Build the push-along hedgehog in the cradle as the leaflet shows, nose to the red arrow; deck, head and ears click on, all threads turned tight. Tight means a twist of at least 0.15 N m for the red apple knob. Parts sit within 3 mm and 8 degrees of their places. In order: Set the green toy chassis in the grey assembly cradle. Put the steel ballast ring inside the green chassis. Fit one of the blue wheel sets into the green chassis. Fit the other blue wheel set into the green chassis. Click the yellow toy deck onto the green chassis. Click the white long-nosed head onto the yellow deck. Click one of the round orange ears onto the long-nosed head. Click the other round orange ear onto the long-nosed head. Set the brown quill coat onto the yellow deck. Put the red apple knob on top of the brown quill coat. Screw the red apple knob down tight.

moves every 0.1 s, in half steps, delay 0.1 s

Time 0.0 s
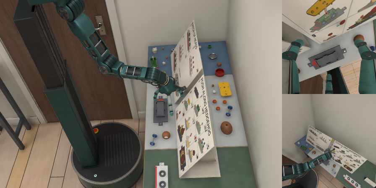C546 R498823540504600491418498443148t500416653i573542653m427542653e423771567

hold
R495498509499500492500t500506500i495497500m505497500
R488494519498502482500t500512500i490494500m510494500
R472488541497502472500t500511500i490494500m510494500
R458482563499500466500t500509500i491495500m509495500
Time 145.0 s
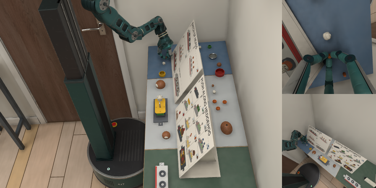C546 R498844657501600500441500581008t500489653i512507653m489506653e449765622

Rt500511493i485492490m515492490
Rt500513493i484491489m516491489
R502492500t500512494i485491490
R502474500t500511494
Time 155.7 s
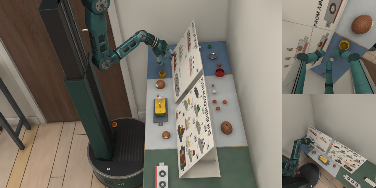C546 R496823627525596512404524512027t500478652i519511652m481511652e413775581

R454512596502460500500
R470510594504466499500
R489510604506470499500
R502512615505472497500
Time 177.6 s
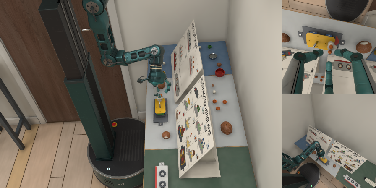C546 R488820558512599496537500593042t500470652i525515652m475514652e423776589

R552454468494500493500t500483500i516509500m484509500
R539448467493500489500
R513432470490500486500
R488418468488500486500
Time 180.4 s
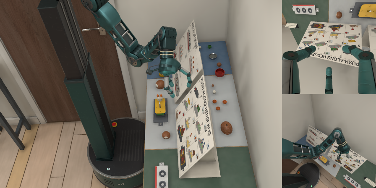C546 R508761508526593475549509586083t500450653i544525652m457525652e464757563

hold
hold
B506500500
B518500501
B532500501
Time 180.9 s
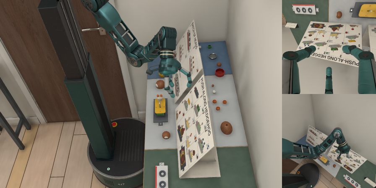C546 R509761508526593475549509586083t500450653i544525652m457525652e464757562

B545500501
R515506501500502502500 B555500502
B562500502
B565500503
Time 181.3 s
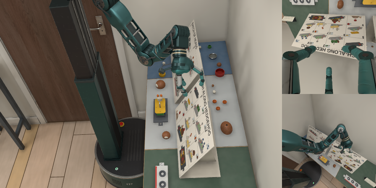C546 R526761508527593475549509586083t500450653i544525652m457525652e481757562

B565500503
B562500503
B556500503
B546500503
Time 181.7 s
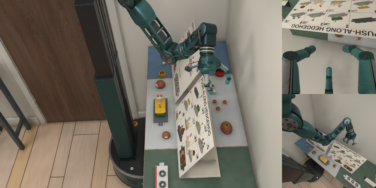C546 R554762508526593475549509587083t500450653i544525652m457525652e508757562

B534500502
B520500501
hold
hold
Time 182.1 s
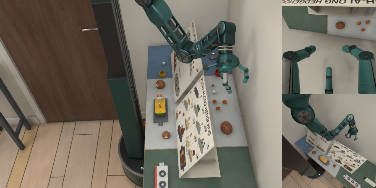C546 R571762508526593475549510587083t500450653i544525652m457525652e524757562

hold
hold
hold
hold
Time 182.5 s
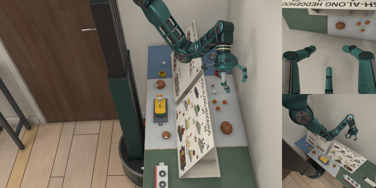C546 R568761508527593475549509587083t500450653i544525652m457525652e524757562

hold
hold
hold
R498500500
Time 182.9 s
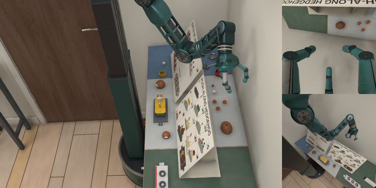C546 R569762508526593475549509587083t500450653i544525652m457525652e524757562

R502504500
R502506500
Re502506500
hold
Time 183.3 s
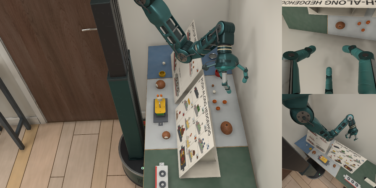C546 R569762508526593475549509587083t500450653i544525652m457525652e523757562

hold
hold
hold
R500520502499494502500
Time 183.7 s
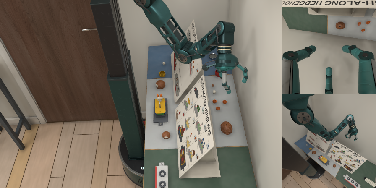C546 R569762508527593475549509587083t500450653i544525652m457525652e524757561

R501542504499488506500
R499570504501484512500
R499588504502480516500
R497606505500472518500
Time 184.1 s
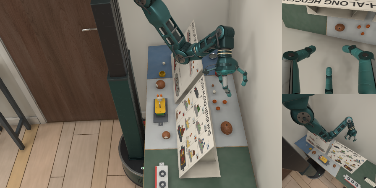C546 R569770508524594477542511590083t500450653i544525652m457525652e520760564

R499612504499462521500
R499604506497454521500
R501590506497450521500
R503584505496450519500
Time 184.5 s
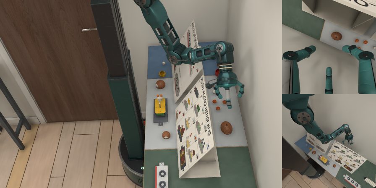C546 R569792509515597481516516597083t500450653i544525652m457525652e512765569

R503582503498454517500
R501570504502474510500
R500554502506496501500
R498540500509520494500
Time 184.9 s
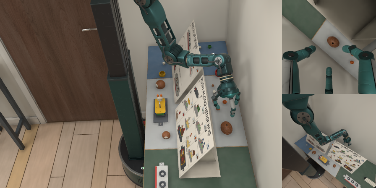C546 R569808510508598484485517597083t500450653i544525652m457525652e507767571

R494534499508538492500
R493532497507546494500
R494534499507548496500
R494536499509548496500
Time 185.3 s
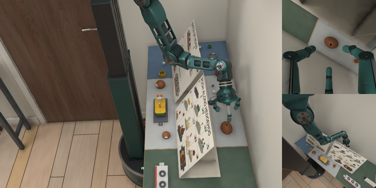C546 R568816510509599488507511599083t500450653i544525652m457525652e509767570

R492538500509548496500
R491536498507542496500
R492532500506534499500
R494520499504520499500
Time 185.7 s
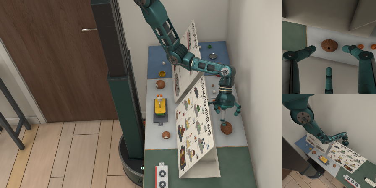C546 R566824510509599492539504592083t500450653i544525652m457525652e513764567

R498508500
hold
R500498502500500500500
hold
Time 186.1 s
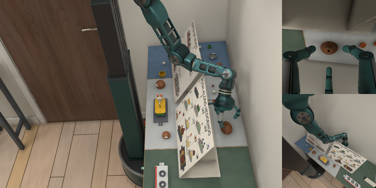C546 R566827510508599492547503588083t500450653i544525652m457525652e514764566

R500500500
hold
hold
hold
R507518494508496508500
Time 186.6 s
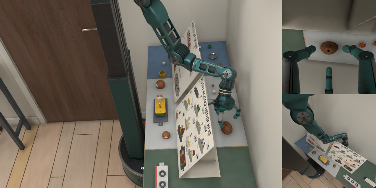C546 R566827510508599493548503588083t500450653i544525652m457525652e514764566

R512538489514494515500
R511558487511494514500
R506568492506496507500
R501564498
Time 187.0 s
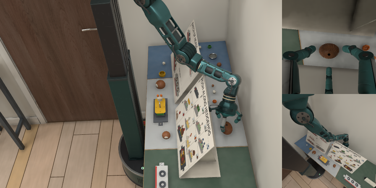C546 R567836509500600500544500590083t500450653i544525652m457525652e522758560

R499550502
R497528503
R499510502
hold
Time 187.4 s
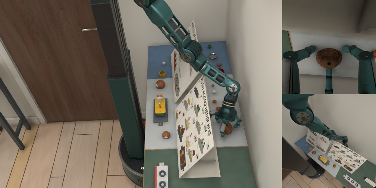C546 R567844509500600500544500590083t500450653i544525652m457525652e528752556

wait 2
Rt500503500i498499500m502499500
Rt500509500i493496500m507496500
Rt500512500i490494500m510494500
Rt500512500i490494500m510494500
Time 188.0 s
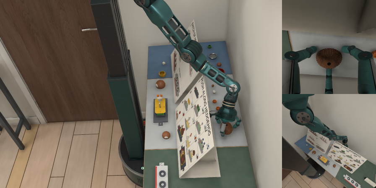C546 R567844509500600500544500590074t500456653i540523652m461523652e528752556

Rt500512500i490494500m510494500
Rt500505500i490494500m509495500
Rt500502499i498499499m502499499
Rt500505498i493496498m507496498
Rt500509497i489494496m511494496
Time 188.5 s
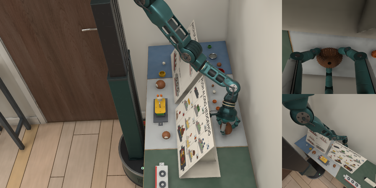C546 R567844509500600500544500590058t500464653i533519653m467519653e528752556

Rt500509497m512493496
R500498500
R501484498500498502500
R501466494500496502500
R500448492500492498500i489494497
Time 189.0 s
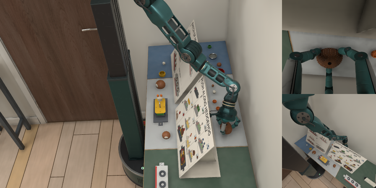C546 R567843508500600500544500590057t500465652i532519653m468519652e528753556

R501440494497486495500
R503434493492478492500
R506432490487470489500
R509428486483460488500
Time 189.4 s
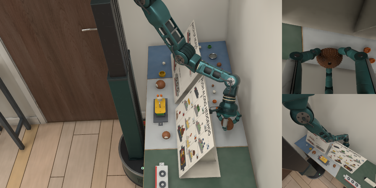C546 R568832507503600498535501594056t500465652i532519653m468519652e519760562

R515424484481452488500
R515426484482448492500
R513432487485446495500
R508442492490454500500
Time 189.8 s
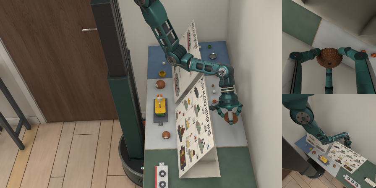C546 R571816504513598488504512599056t500465652i532519653m468519652e510765567

R506448499492468502500
R498446511497492497500
R493438522500516492500
R485426534502534489500
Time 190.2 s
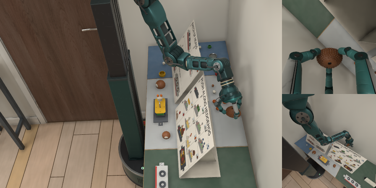C546 R572804503517598485482518597056t500465652i532519653m468519652e508766568

R483416541501538487500
R479418544502530489500
R475424543500518492500
R464426547498508492500
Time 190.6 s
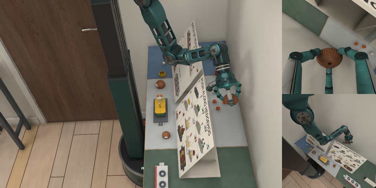C546 R568788511521596482505518598056t500465652i532519653m468519652e508767571

R456424551498504492500
R451434546499504494500
R451448538501506496500
R446464533502506501500
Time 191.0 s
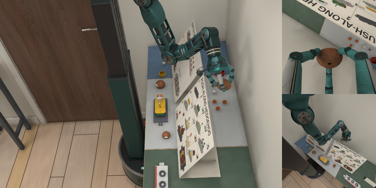C546 R560773521526594479510519598056t500465652i532519653m468519652e506768574

R442472532505506505500
R443480530506506509500
R454486525504506509500t500508498i488494496
R473494515
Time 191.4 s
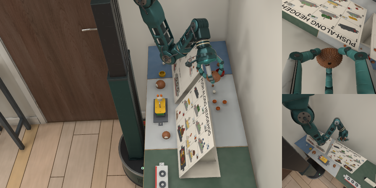C546 R549767528524595480514517598056t500465652i532519653m468519652e504769575

hold
hold
R502500500
Ri488495497
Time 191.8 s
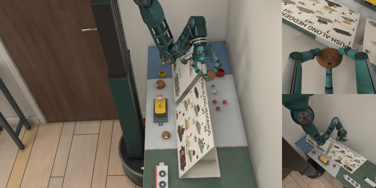C546 R545766529521596480515517597056t500465652i532519652m468519652e504769575

hold
B496500496
Ri488495496 B486500484
Ri488495496 B471501467
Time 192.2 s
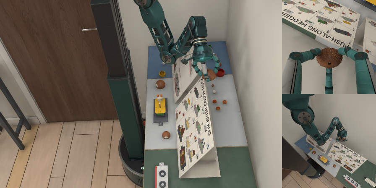C546 R545766529521596480515517597056t500465652i532519652m468519652e504769575

R491498498i488495496 B457502451
R483496498501502498500i488495497 B446503439
R483496499i488495497 B440504433
Ri488495497 B438504432
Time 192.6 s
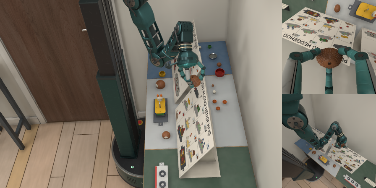C546 R522766520518596478528517595056t500465652i532519652m468519652e486769571

Ri488495497 B442503437
Ri488495497 B451502447
Ri488495497 B464502459
R509502499i488495497 B479501476
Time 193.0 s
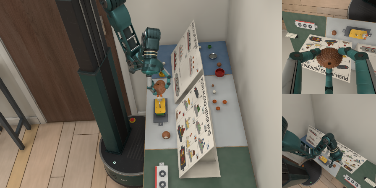C546 R483766514515596475545516588056t500465652i532519652m468519652e459769570

Ri488495497
R512502497i488495497
Ri488495497
Ri488495497
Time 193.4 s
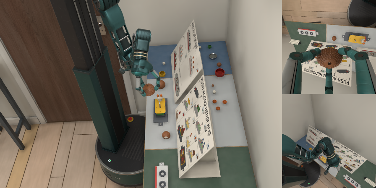C546 R475766513513596474549516586056t500465652i532519652m468519652e453769571

Ri488495497
Ri488495497
Ri488495497m512494496
Ri488495497
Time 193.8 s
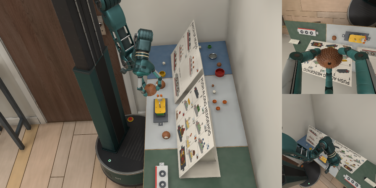C546 R476766514513596474548516586056t500465652i532519652m468519652e453769570

Ri488495497
Ri488495497
R499500503i488495497
R502510513502502499500i488495497
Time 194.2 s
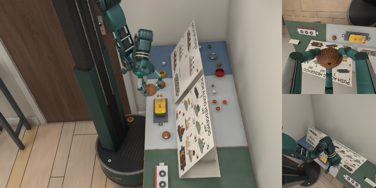C546 R476766513513596475548516586056t500465652i532519652m468519652e453769570

R506524524503504498500i488495497
R522546531505506497500i488495497
R539562530505506497500i488495497
R551582534507504496500i488495497
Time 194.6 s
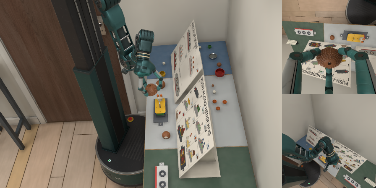C546 R478771517514596476551514585056t500465652i532519652m468519652e451770575

R557596539506504494500i488495497
R556606542507502496500i488495497
R551608541509500499500i488495497
R541598533515500505500i488496497
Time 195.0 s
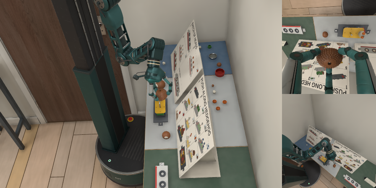C546 R489790525515597480554509584056t500465652i532519652m468519652e445772584

R527586527520500513500i488496497
R502564532519498514500i488496497
R475546545516498513500i488496497
R453540559512500511500i488496497
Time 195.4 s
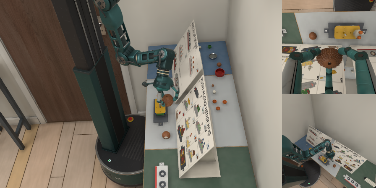C546 R494808532508599491553503585056t500465652i532519652m468519652e445772584

R443544566511500510500i488496497
R454550550509500506500i488496497
R473550527505502504500i488496497
R492534510i488496497
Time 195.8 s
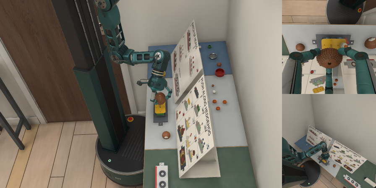C546 R484817544501600499553500585056t500465652i532519652m468519652e436773590

R499516503501500502500i488496497
Ri488496497m512494496
Ri488496497m512494496
Ri488496497m512494496
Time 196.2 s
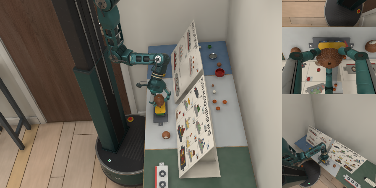C546 R483822545500600500553500585056t500465652i532519652m468519652e434773591

Ri488496497
Ri488496497
Ri488496497
Ri488496497
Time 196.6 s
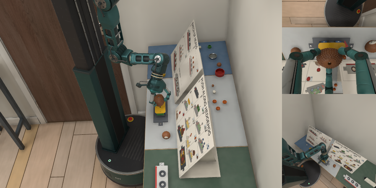C546 R483822546500600500553500585056t500465652i532519652m468519652e434773591

Ri488496497
Ri488496497
Ri488496497
Ri488496497
R502502499500498500500i488496497
R502504499500496500500i488496497
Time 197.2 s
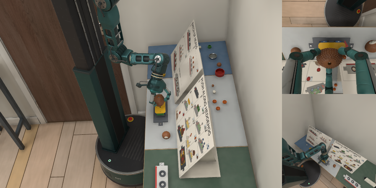C546 R483822546500600500553500585056t500465652i532519652m468519652e434773591

R502504499499494498500i488496497
R502506499499494498500i488496497
R502510499i488496497
R500516500502498499500i488496497
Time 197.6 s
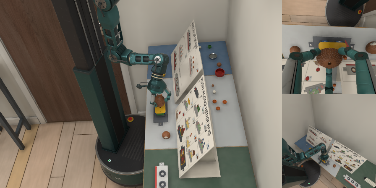C546 R483823545501600499550500587056t500465652i532519652m468519652e434773591

R500526500i488496497
R500536500i488496497
R500538500i488496497
R498534501i488496497m512494496
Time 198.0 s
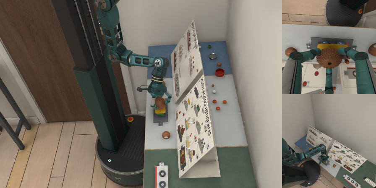C546 R484829545501600500549499587056t500465652i532519652m468519652e433772591

R498526501i488496497m512494496
R500520500i488496497m512494496
R500512500i488496497m512494497
Ri488496497m512494497
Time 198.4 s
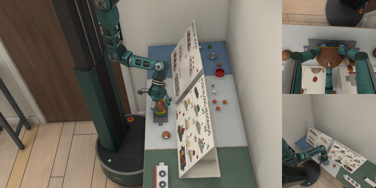C546 R483834545501600500549499587056t500465652i532519652m468519652e433772591

Rt500507498i487496497m512494496
Ri488496497m513494496
Ri488496497m513494496
Ri488496497m512494497
Ri488496497m512494497
Ri488496497
Ri488496497m513494496
Ri488496497m513494496
Rt500506499i490497498m510495497
Rt500502499i496499499m504498499
Rt500499500i501500500m499500500
Rt500499500
Rt500498500i502501500m499501500
Rt500498500i502501500m498501500
Rt500496500i503502500m497502500
Ri504502500
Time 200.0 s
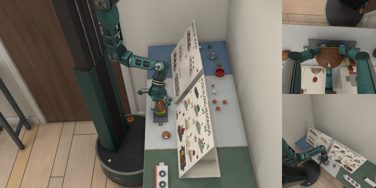C546 R483834545501600500549499587061t500463652i534520651m465520652e433773591

Rt500496500i504502501m499500500
Ri504502501
hold
Ri504502501
Rt500501500
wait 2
R500482500i504502501
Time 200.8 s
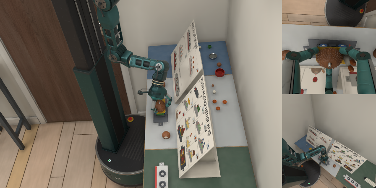C546 R483834545501600500549499587066t500459652i536521652m464521652e433772591

R498460501
R500440500t500499500i500500501
R502434503497498499500i498499500
R515440512489492490500t500498501
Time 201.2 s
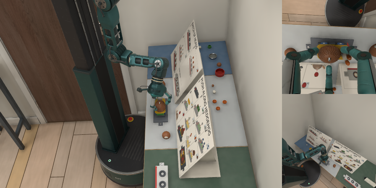C546 R483827545501600500549499587068t500459652i539523653m464521652e433772591

R530454528482482480500
R553466551481468474500m499500501
R567472573482456476500
R573478593489450483500
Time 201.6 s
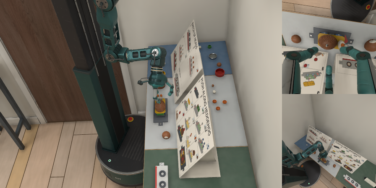C546 R490817551513599490538504592068t500457653i537521652m464521652e427772592

R571482604496446491500
R562486613502446496500
R551488617503446498500
R536490625502446499500
